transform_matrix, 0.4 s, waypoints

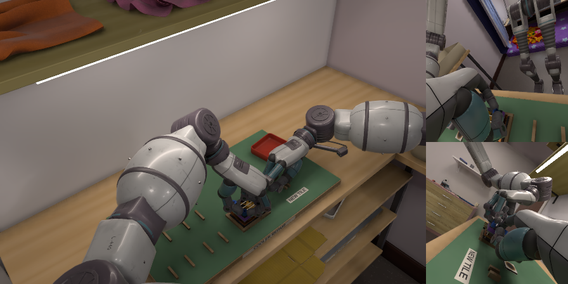R 620 -93 24, -1 61 -79, 1 79 61, 0, tips 45 96 117, 40 136 149, 8 50 80. L 586 27 64, 1 0 -100, 77 64 1, 0, tips 28 -44 133, 27 -72 136, 9 -56 79. Base. Camera 135 471 799, 61 -48 -63, -64 -77 -3
right matrix: -1.000 0.010 -0.009 0.620 0.002 0.795 0.607 -0.093 0.013 0.607 -0.795 0.024; gripper: 0.000; thumb: 0.045 0.096 0.117; index: 0.040 0.136 0.149; middle: 0.008 0.050 0.080
left matrix: -0.639 0.769 0.009 0.586 0.769 0.639 0.002 0.027 -0.004 0.009 -1.000 0.064; gripper: 0.000; thumb: 0.028 -0.044 0.133; index: 0.027 -0.072 0.136; middle: 0.009 -0.056 0.079
base: 0.000 0.000 0.000

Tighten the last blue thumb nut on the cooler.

right matrix: -1.000 0.007 -0.003 0.620 0.004 0.822 0.569 -0.094 0.007 0.569 -0.822 0.013; thumb: 0.045 0.096 0.118; index: 0.037 0.111 0.156; middle: 0.007 0.050 0.080
left matrix: -0.635 0.772 0.004 0.586 0.772 0.635 0.002 0.028 -0.002 0.004 -1.000 0.062; gripper: 0.001; thumb: 0.029 -0.042 0.133; index: 0.028 -0.074 0.137; middle: 0.009 -0.055 0.079
